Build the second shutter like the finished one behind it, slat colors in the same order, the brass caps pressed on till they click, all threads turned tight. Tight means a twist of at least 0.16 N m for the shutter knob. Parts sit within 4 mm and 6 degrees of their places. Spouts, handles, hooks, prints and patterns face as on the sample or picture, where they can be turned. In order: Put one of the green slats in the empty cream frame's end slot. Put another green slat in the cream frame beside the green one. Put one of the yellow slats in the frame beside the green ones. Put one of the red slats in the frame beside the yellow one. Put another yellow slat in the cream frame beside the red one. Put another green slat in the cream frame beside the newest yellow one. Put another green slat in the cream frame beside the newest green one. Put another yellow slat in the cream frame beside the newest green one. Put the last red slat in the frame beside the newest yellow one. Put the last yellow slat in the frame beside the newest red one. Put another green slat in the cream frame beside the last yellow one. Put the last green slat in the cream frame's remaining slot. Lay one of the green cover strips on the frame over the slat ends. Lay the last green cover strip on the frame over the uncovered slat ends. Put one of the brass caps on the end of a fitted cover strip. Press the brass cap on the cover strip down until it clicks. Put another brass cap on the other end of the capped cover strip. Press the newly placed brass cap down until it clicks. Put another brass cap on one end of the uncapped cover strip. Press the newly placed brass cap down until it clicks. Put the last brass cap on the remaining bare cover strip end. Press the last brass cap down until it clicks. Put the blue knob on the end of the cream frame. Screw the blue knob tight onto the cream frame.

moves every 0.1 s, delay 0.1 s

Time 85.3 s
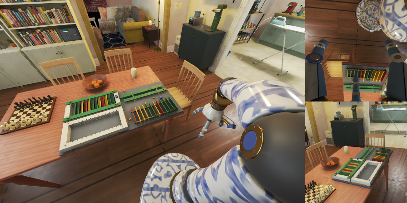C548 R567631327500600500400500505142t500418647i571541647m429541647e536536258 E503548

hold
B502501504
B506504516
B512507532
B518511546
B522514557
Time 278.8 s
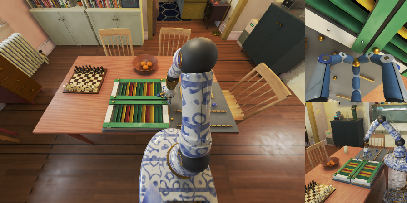C557 R524675363500600500500500600012t500486632i513507632m488507632e525549311 E500557

R487506499
R496504500
hold
R500500500
hold
R500501500
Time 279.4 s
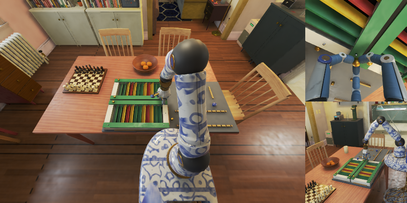C557 R516677363500600500500500600012t500486632i513507632m488507632e521550312 E500557

R501505500
R501509500t500505497m507494495
R500510500
R500510499
R500508499
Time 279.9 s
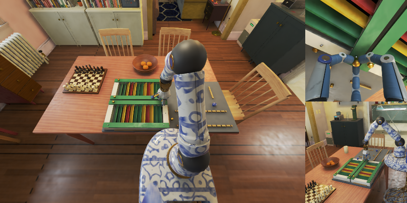C557 R516680363500600500501500600012t500486632i512507632m487507632e521552314 E500557

R500507500
R500506500
R500506500
hold
hold
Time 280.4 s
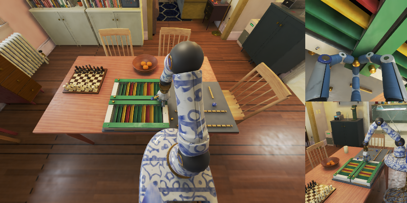C557 R516684363500600500500500600012t500486632i512507631m487506632e521554317 E500557

Rt500504498i494497496m506497496
R500500500t500501499i498499499m502499499
R500499500t500499500i501500500m499500500
Rt500499500i501500500m499500500
R500499500t500498500i502501500m499501500
R500498500t500498500i502501500m498501500
R500493500t500494500i505503500m495503500
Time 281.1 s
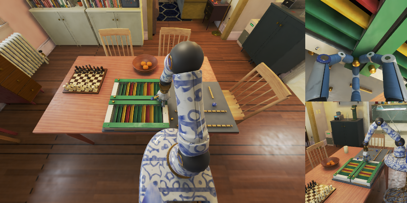C557 R516684363500600500500500600017t500483632i514508632m486507632e521554317 E500557

R500488500m495503500
R500491499m496503500
hold
Ri501501501
hold
Rt500503501i498499501m502499501
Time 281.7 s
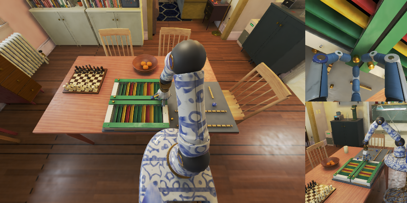C557 R516680363500600500500500600028t500478632i519511632m480511632e521552314 E500557

R500497500t500505500i496497500m504498500
R500495500t500505500i496497500m504498500
R500496500t500504500i495497500m505498500
R500497500t500503500i495498500m504498500
Rt500503500i495498500m504498500
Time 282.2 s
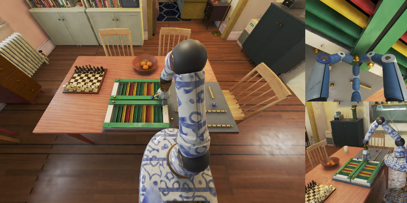C557 R516679363500600500500500600017t500484632i514508633m485509633e521551313 E500557

Rt500504500i495497500m504497500
Rt500504500i496497500m504497500
R500501500t500504500i495497500m504497500
R500502500t500504500i495497500m505498500
R500503500t500504500i495497500m505498500
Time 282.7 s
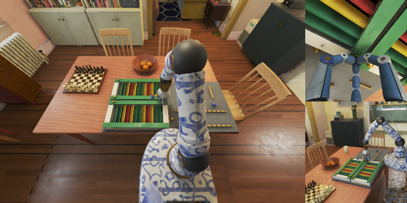C557 R516679363500600500500500600003t500489632i507504633m491505633e521551313 E500557

R500505500t500505500m505498499
R500507500t500505500m504498499
R501509499t500502498i495498497m504498497
R501512499t500504496i491495494m508496494
Rt500510492i484491487m516491487
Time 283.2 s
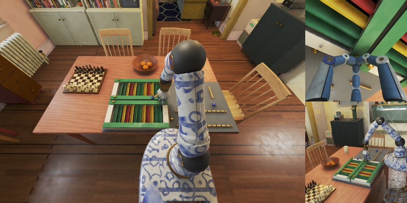C557 R516680363499600501500499600000t500493632i506503632m493504632e521552315 E500557

Rt500516488i477487479m522488480
Rm521488481
hold
R501509499
R501513499
R501516499
R501517499
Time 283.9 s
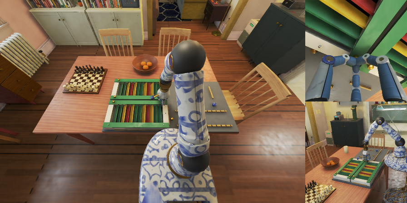C557 R516681364499600501500499600000t500494630i505503631m494503630e521553316 E500557

Ri478487481
Rt500515490
Rt500499503i499500503m500500503
R501515498t500495502i505503502m496503502
R501509498t500489503i510506503m491506503
R501501499t500485503i513508503m487507503
R500494500t500487505
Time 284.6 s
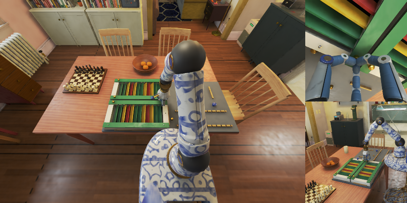C557 R516681363499600501501499600004t500488630i508505629m492505629e521553315 E500557

R501488500t500493502i511506504m492504502
R509480499500503500500t500498500i504502501m497502501
R519477499500508500500
R529484499500513500500
R536494499500516500500
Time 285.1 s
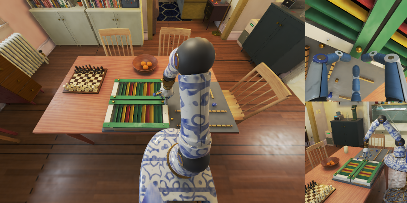C557 R522672363499600501508499600028t500478632i519511633m481511633e524548310 E500557

R539499499500517500500
R540500499500518500500
R541500499499518499500
R540500499499518499500
R540499499500517500500
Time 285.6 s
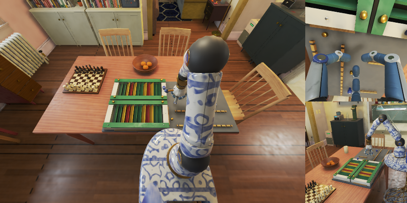C557 R544672362500600500540500592028t500478632i519511633m481511633e531547310 E500557

R540499499501517500500
R541499499500518499500
R540500499500518499500
R539501499500517500500e511506508
R539503499500517500500
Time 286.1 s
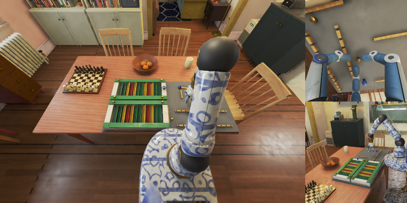C557 R566671361500600501568500573028t500478632i519511633m481511633e539549312 E500557

R534513499500515499500
R526523499500511499500
R516528499500507500500
R506529499
R501524500
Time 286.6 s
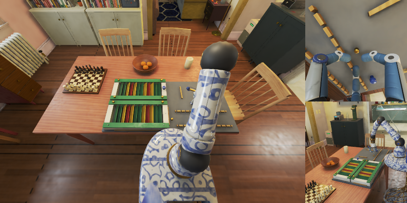C557 R580682361499600500582501557028t500478632i519511633m481511633e546556320 E500557

R500516500
R499508500
hold
hold
hold
R501505500
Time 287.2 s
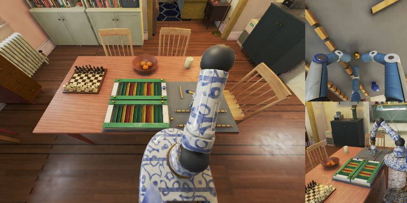C557 R579688361500600500582500557028t500478632i519511633m481511633e548560323 E500557

R502510500500500499500
R502513500
R501514500
R500513500
R500510500
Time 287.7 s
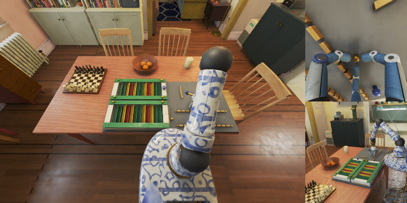C557 R580693361501600500582499557028t500478632i519511633m481511633e549564326 E500557

R500506500
hold
hold
hold
Rt500505500i496497500m505497500
hold
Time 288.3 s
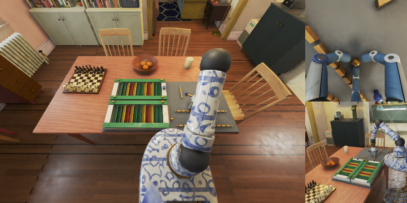C557 R580696361500600500582499557028t500478632i519511633m481511633e550565327 E500557

Rt500505500i496498500
Rt500504500i495498500m505497500
Ri495498500m505497500
Rt500504500i496497500m505497500
Rt500500499i498498498m503499498
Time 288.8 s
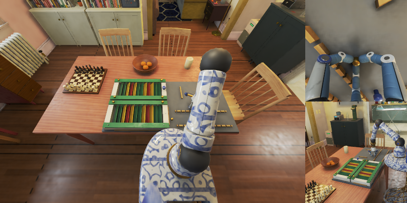C557 R580696361500600500582499557014t500484633i513508633m487507634e550565327 E500557

Rt500503497i494497495m506497495
Rt500505495i491495492m509495492
Rt500506496
Ri492496495
Rm507496495
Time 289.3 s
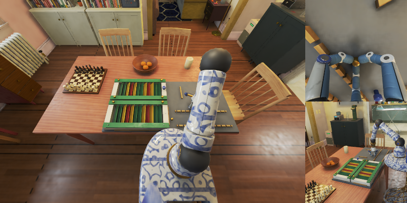C557 R580696361500600500582499557012t500485631i513507632m489506632e550565327 E500557

hold
hold
R500493500
R499485500
R496475498
R490467497500498500500
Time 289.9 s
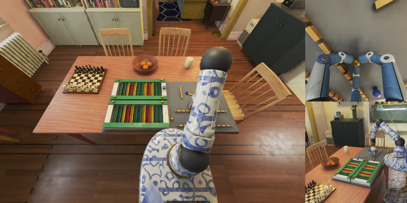C557 R580692361501600500582499557012t500485631i513507632m489507632e549563326 E500557

R474470493500495500500
R459478489500493500500
R451483487500492500500
R450484486499491501500
R451487486499491501500
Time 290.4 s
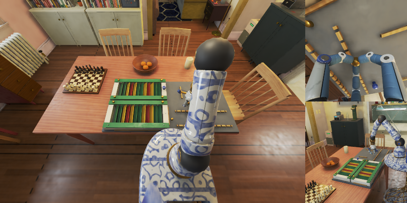C557 R561678356501600501575499566012t500485631i513507632m489507632e538551315 E500557

R450490486499492500500
R449494486499492500500
R449498485500491501500
R449500485500491501500
R448500486499491501500m507495495
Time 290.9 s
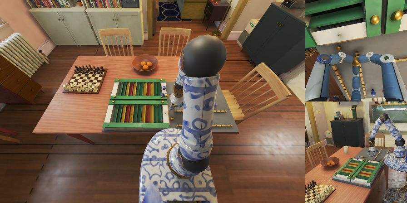C557 R533675348500600501563499578012t500485631i513507632m489507632e526544304 E500557

R449500486499491500500
R449500486500491500500
R448499486500491501500
R449499486500491501500
R449500486500491501500
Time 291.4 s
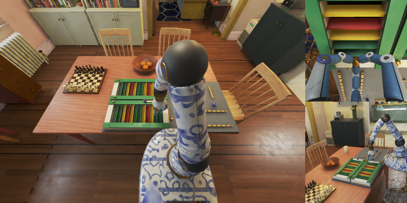C557 R505675340500600501549499587012t500485631i513507632m488506632e514543298 E500557

R448500486500491501500
R448500486499491501500
R449500486499491500500
R449499486500491500500
R449499486500491501500
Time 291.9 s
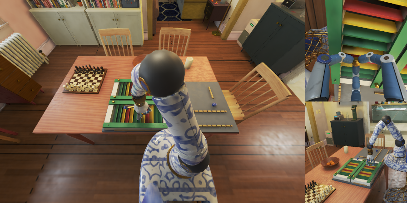C557 R477675332501600500533500594012t500485631i513507632m488506632e502545292 E500557

R449500486500491501500
R449500486500491501500
R448500486500491501500
R448500486500491501500
R449500485500491501500
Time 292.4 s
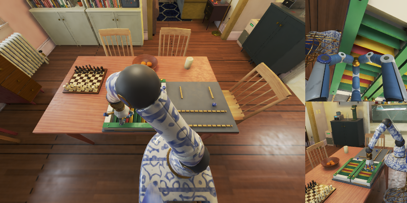C557 R448675324500600500517500599012t500485631i513507632m488506632e490551288 E500557

R450500486500491501500e476516492
R453500487500492501500
R458500488500493501500
R472504492500495501500
R486507496500497500500
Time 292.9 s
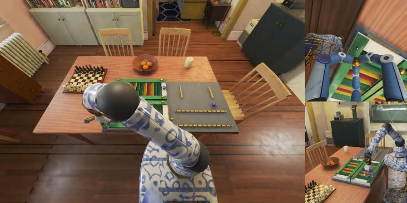C557 R424675317500600500502500600012t500485631i513507632m488506632e478559284 E500557

R494505499
hold
R501499500500500501500
R501499500
R500501500
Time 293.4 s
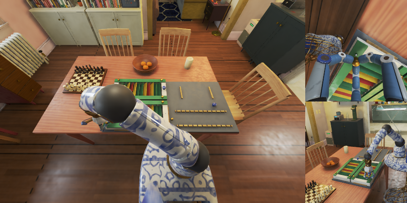C557 R421677316500600500500500600012t500485631i513507632m488506632e475562284 E500557

R501505500500500501500
R501508501m506494495
R501509501
R500509500
R500508500
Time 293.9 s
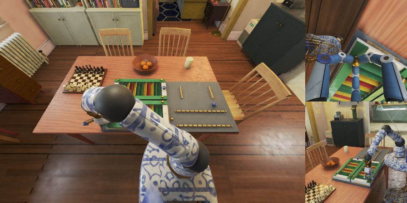C557 R421680317499600500500500600012t500485631i512507632m488506632e474563285 E500557

R500506500
R500506500
R501506500
hold
hold
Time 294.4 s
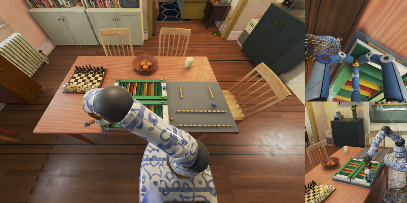C557 R421684317499600500500500600012t500485631i512507632m488505632e473565286 E500557

R500500500
hold
Rt500504498i495496497m506497497
Rt500501499i498499499m502499499
R500499500t500499500i500501500m499500500
Rt500499500i501501500m499500500
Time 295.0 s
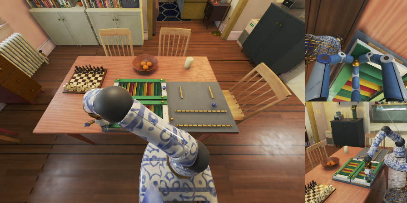C557 R421684317499600500500500600013t500484632i513507632m487506632e473565286 E500557

Rt500498500i502501500m498501500
R501499500t500498500
R501497500t500494501i505503500m494504500
R500492499t500495500i505503500
R500489499t500497500m496504500
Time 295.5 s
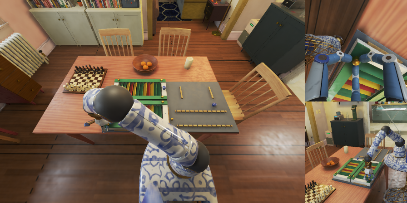C557 R421683316499600500500500600023t500479632i517509632m483508632e473565286 E500557

R500492499
hold
hold
hold
R500497500t500506500i496498500m504498500
R500495500
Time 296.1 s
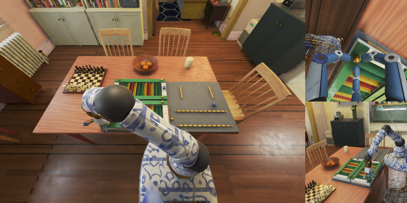C557 R421680316499600500500500600029t500478632i519511632m481511633e474563285 E500557

R500495500i496498500m504497500
R500497500t500503500i496498500m504497500
Rt500503500i496498500m504497500
Rt500503500i496498500m504498500
Rt500504500i496498500m505498500
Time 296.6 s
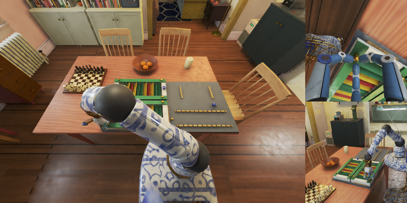C557 R421679316499600500500500600014t500485632i513508632m487507633e475562285 E500557

R500501500t500504500i496497500m505498500
R500502500t500504500i496497500m505497500
R500503500t500504500i496497500m504497500
R500505500t500504500i496498500m505497500
R500506500t500504501i495498500
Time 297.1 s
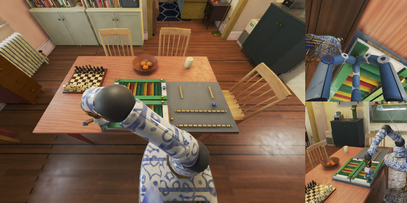C557 R421680316499600500500500600001t500491632i508504633m493504633e475563285 E500557

R501508500t500501500i499500500m501500500
R501511500t500507495i491495493m509495493
Rt500513491i483490485m517490485
R501510500t500517487i478487479m522487479
Rt500515489i480488481m521488481
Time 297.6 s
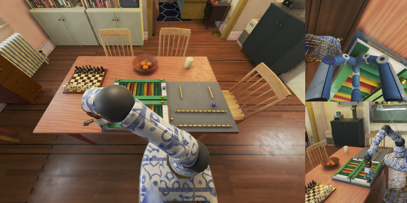C557 R421681316498600500500500600000t500494630i506503630m494503631e474564286 E500557

hold
R500509500t500514490i480488482
R500512499
R500516499
R500516500
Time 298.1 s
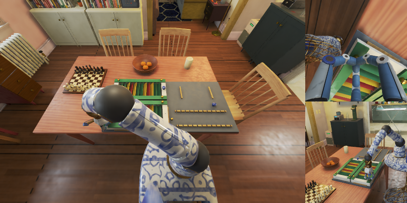C557 R420681317498600500500500600000t500494630i506503630m494503630e473564286 E500557

hold
Rm521488482
Rt500499503i500500503m500500503
R500514500t500494503i505503503m495503503
R500508499t500489503i509506503m489507503
R501500499t500485504i513508503m484510503
R502494500m482511504
R501487501t500494501i509505502m488507503
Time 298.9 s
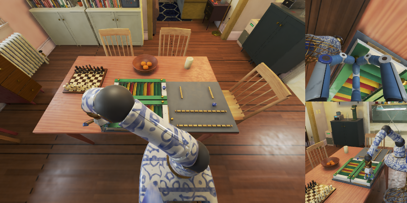C557 R421681316499600500500500600012t500484632i511507631m488507630e474564285 E500557

R500478500i503501501m498501501
R500472500i501500500m503498499
R501475500
R500483500m503498500
R500492500
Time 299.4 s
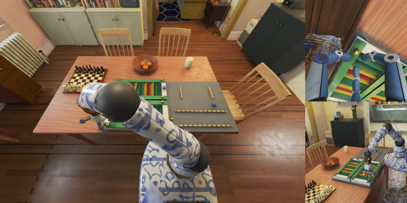C557 R421670316499600500500500600029t500478633i519511633m480512632e478558283 E500557

hold
hold
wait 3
Rt500498502i502501502m498501502
Rt500486510i513508511m487508510
Rt500468515i532519516m468519516
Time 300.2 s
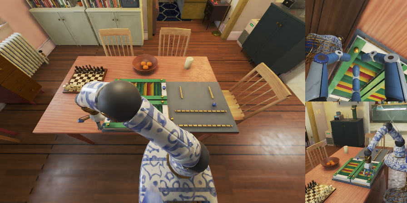C557 R421668316499600500500500600030t500477634i520511634m480511634e479557283 E500557

Rt500454512i544526512m455526512
Rt500460504i539522503m461522503
R500500500t500472498m477513497
Ri509505497
hold
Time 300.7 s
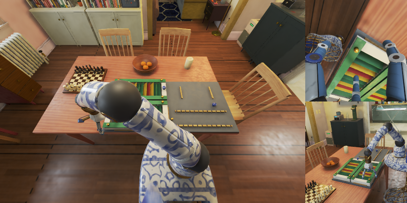C557 R421668316499600500500500600142t500422647i570540648m431540647e479557283 E500557

R500500500
R503500501t500510500i496498500m504498500
R509500504500502500500t500514500i491495500m509495500
R520500508500503500500i490494500m510494500
R532501513500505500500t500507499i491495499m509495499
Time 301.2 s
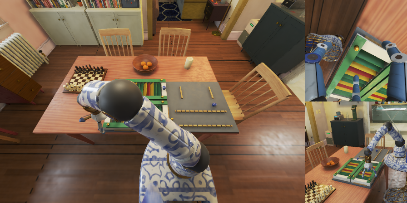C557 R424668317499600500502500600129t500430647i564537647m436537647e480557283 E500557

R541501517500507500500t500505500i491495500m509495500
R548501519500507500500t500504500i490494500m509495500
R551501520500508499500t500505500i490494500m510494500
R551501520500508499500t500506500i490494500m509494500
R550502519500508499500t500507500i490494500m510494500
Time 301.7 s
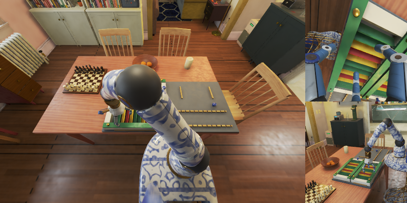C557 R448669327499600500515500599101t500439647i549528647m450529647e490550287 E500557

R550502520500508499500t500508500i490494500m510494500
R550501521500508500500t500508500i490494500m510494500
R550501520500508500500t500508500i490494500m510494500
R551501520500508499500t500508500i489494500m511494500
R551502520500508499500t500510500i489494500m511494500
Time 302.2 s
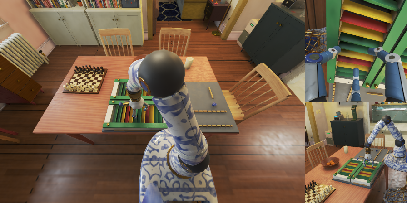C557 R476670338498600500530500595070t500451647i534520647m465520647e502545292 E500557

R550502520500508499500t500512500i489494500m511494500
R550501520500508499500t500512500i489494500m511494500
R550501520500508499500t500512500i495497500m507496500
R550502520500508499500t500512500i495497500m506497500
R548502519500508499500t500512500i496498500
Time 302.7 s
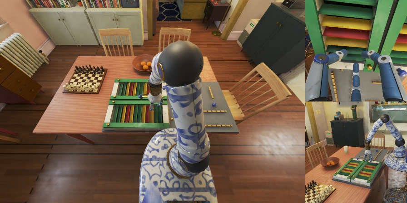C557 R503671349499600500544500590037t500469647i521512647m479512647e512544298 E500557

R545501518500507500500t500503499i494497498m506497498
R536501514500505500500t500510496i484491492m516491492
R524501510500504499500t500504500i500499500m500499500e503503507
R513500505t500506499i495497498m505497498
R504500502t500497502i507504503m492504503
